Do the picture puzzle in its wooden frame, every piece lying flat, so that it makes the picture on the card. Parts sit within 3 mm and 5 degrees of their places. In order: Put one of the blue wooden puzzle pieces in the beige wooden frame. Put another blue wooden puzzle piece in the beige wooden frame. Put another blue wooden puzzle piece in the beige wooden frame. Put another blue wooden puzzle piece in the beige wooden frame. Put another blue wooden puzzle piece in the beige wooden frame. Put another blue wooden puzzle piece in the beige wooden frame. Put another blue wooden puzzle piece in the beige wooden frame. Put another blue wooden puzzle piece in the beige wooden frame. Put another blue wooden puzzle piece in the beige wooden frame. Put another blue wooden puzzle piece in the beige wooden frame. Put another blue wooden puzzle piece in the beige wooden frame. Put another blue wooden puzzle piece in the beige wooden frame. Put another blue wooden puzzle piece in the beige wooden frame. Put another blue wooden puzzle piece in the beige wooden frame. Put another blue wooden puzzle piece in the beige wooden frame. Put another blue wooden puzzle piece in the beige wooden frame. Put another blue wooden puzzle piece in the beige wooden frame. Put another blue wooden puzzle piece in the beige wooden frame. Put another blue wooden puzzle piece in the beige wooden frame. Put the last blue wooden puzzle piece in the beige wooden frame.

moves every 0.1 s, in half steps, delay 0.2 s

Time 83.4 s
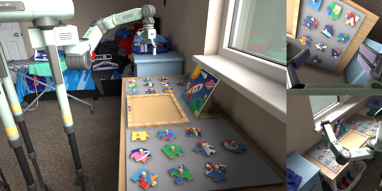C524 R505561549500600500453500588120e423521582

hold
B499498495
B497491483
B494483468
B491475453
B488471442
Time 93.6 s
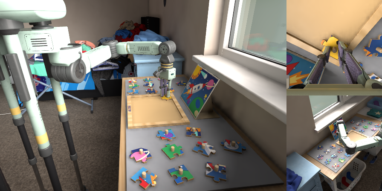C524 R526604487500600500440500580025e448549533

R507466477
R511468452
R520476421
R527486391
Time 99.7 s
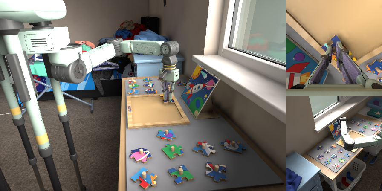C524 R527603473500600500417500556009e456546529

hold
R500502500
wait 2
R500502500500500500509
hold
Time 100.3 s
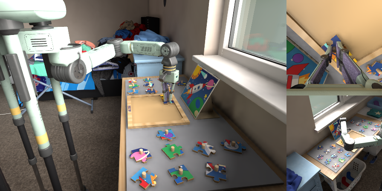C524 R527604473500600500417500556009e456547529

hold
hold
R500496500500500500508
R500492500
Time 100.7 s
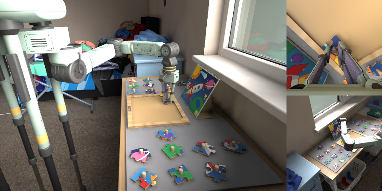C524 R527604473500600500417500556018e456547529

R499482502
R498472504500498500500
R495466515500492500500
R488468534500482500500
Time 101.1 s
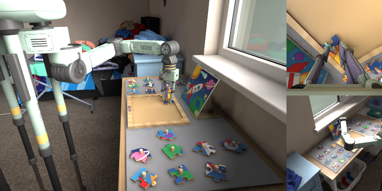C524 R527600473500600500417500556026e456545529

R478474560500468500500
R470484583500454500500
R463494602500444500500
R459500616500436500500
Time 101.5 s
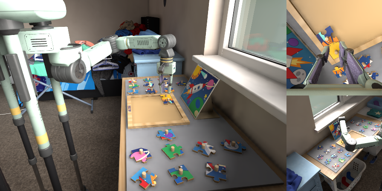C524 R524595483500600500409500541026e450542531

R456500621500430500500
R456500621500430500500
R456502621502430501500
R459506616501434503500
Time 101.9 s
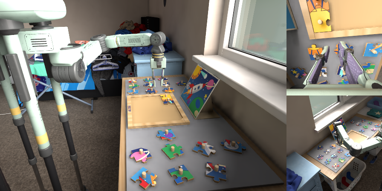C524 R515594507501600499400501492026e432542537

R462508610501440503500
R468510591500450500500
R475508568503462499500
R485506542502478501500
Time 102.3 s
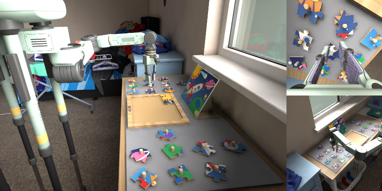C524 R505596534500600499417500444026e415542538

R492504523502488501500
hold
R499500502
hold
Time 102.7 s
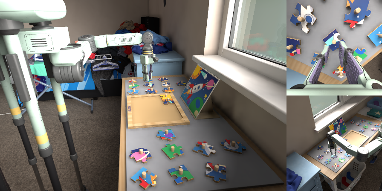C524 R503597540500600500424500434026e412542538

hold
R505510494
R511518490500500500496
R512528488
R509532491500500500493
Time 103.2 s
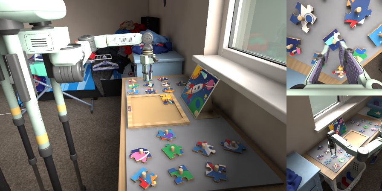C524 R503598540500600500424500435026e413542538

R504528495
R501518498500500500488e501520503
R500508500e499514502
Re497506501
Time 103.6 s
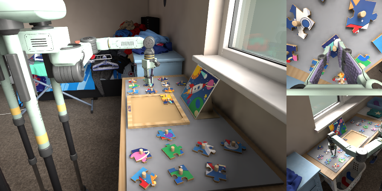C524 R505604538500600500424500435018e415546539

hold
hold
R500500500500500500497
R500498500
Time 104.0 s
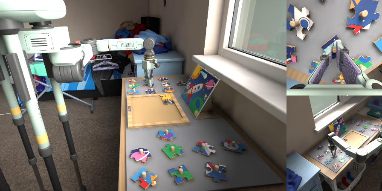C524 R505605538500600500424500435009e415547539

R500488500
R500476500
R502460496
R502448490
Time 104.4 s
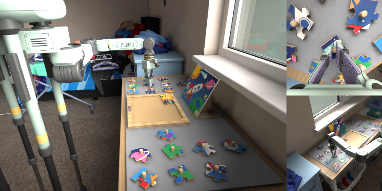C524 R505604538500600500424500435009e415546539

R510456469500498500500
R516472448500496500500
R525488419500492500500
R531496397500490500500
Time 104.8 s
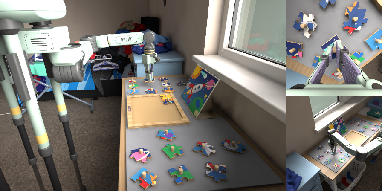C524 R506595535500600500425500434009e416541538

R536500382498490499500
R536500376497488501500
R537500374499486502500
R537500374500486500500
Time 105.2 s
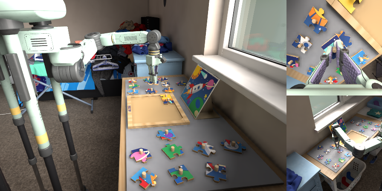C524 R512593514500600500429501429009e425538537

R534500375498486499500
R536500376498486499500
R536500380498488499500
R531500391498490499500
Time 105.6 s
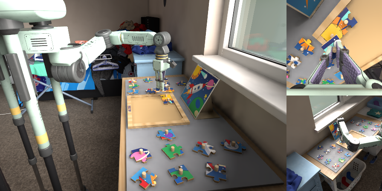C524 R521593483500600500438500421009e448534530

R524500416500494500500
R518504442500496500500
R511520468
R504534486
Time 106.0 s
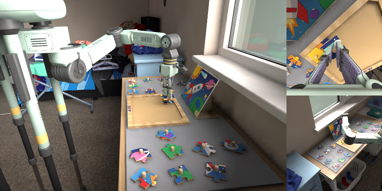C524 R528593462499600501443500418009e462532522

R501534498
R500526500
R500514500
hold
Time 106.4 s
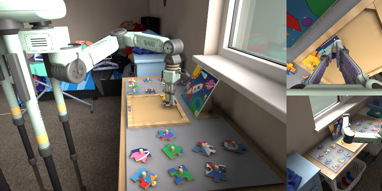C524 R529599459499600500444500417009e464534521

hold
hold
R499502502501498498500
R499504502501496498500
R499506502500496500500
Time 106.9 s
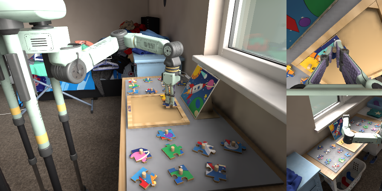C524 R529601459500600500444500417009e464535522

R502510501
R502512501
R500512500
R500508500
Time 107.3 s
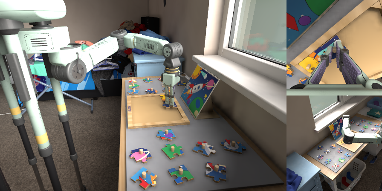C524 R529603459500600500446500416009e464536522

hold
hold
R500502500500500500509
hold
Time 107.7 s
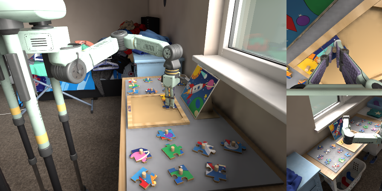C524 R529604459500600500446500416009e464536522

hold
hold
R500496500500500500508
R500492500
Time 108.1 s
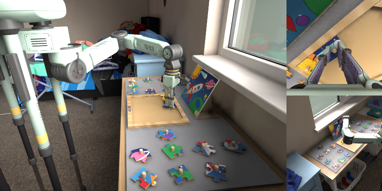C524 R529604459500600500446500416018e464536522

R499484502
R499476506
R501470522500502500500
R501468545500504500500
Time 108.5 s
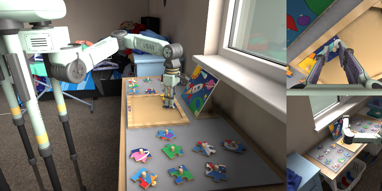C524 R529602460500600500446500416026e464535522

R500472575500508500500
R500480604500512500500
R501492620500514500500
R501498631500518500500
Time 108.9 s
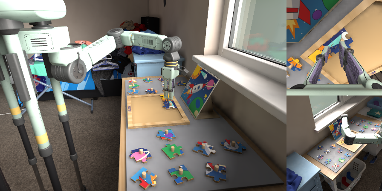C524 R529596469500600500443500418026e457533525

R500500632500522500500
R501500635502522501500
R500500637502524501500
R500500632500524500500
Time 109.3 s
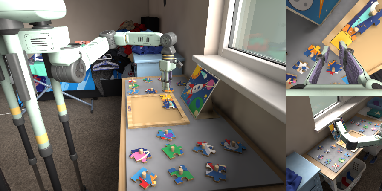C524 R528595501500600499431500428026e442537533

R501502635502524501500
R502504638503524499500
R501506635503522499500
R501506635503520499500
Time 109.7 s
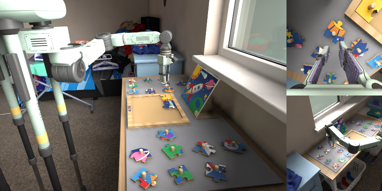C524 R528594526500600499421499439026e439539535

R502508623503516499500
R503508607503512499500
R502508580503510499500
R502506552
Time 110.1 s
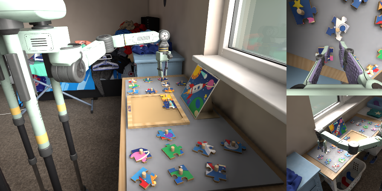C524 R528596558500600499412500453026e442543534

R502502528503504499500
R504500511
hold
hold
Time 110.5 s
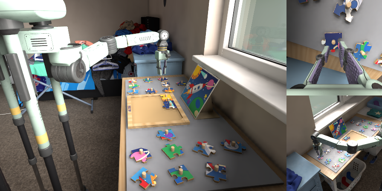C524 R528597568500600500410500457026e445544533

hold
R503508493
R506518487500498500496
R507528486
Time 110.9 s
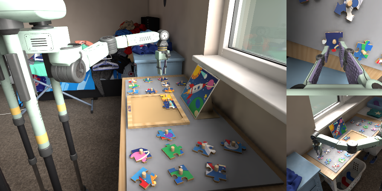C524 R528597568500600500410501457026e444544534

R506532487499500502493
R503528495
R503520499500500500488
hold
